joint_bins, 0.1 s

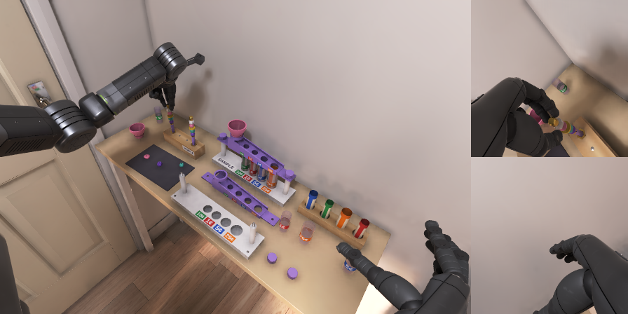R joints 0 32 3 131 -147 40 -105, 470 -214 336, 58 76 -29, 81 -53 24, 96, tips 15 -12 123, 21 106 124, 4 106 125, -13 107 122, -28 104 102. L joints 43 35 -14 68 -1 -101 76, 523 531 163, 0 0 -100, -4 -100 0, 17, tips 15 -30 125, 24 -63 126, 6 -63 126, -10 -40 66, -22 -39 59. Torso joints 388. Base. Camera 189 -222 659, 47 56 -68, 77 -64 2

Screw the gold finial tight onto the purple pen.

128 128 128 128 128 128 128 255 128 128 128 128 128 128 128 128 128 128 128 128 128 128 128 127 128 128 129 128 128 128 34 128 126 128 128 130 128 128 130 128 128 128 128 128 128 128 128 128 128 128
